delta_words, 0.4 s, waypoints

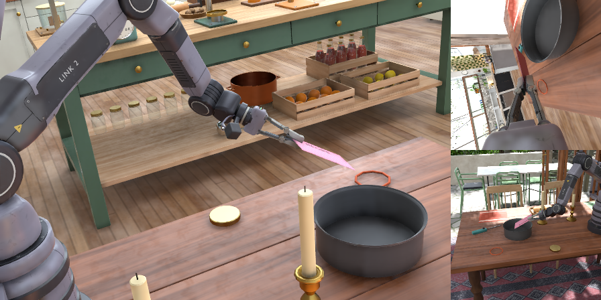R 92 449 960, 85 48 -22, -51 85 -14, 1. Camera 1394, -5 43 90, 99 11 0

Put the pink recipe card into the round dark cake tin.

R right 102 up 5 near 103 tipnear 4 ccw 3 tipleft 19 close 1
